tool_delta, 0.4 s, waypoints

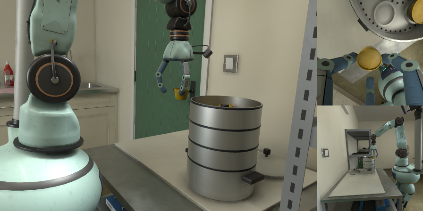R 63 99 777, 0 100 0, -59 0 -80, 54, tips 0 -34 147, 25 16 148, -36 21 147. Base. Camera 394, 1 19 98, 100 -3 0

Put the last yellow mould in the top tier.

R561490475500500521485t500503500i498497499m499500500 B500500500
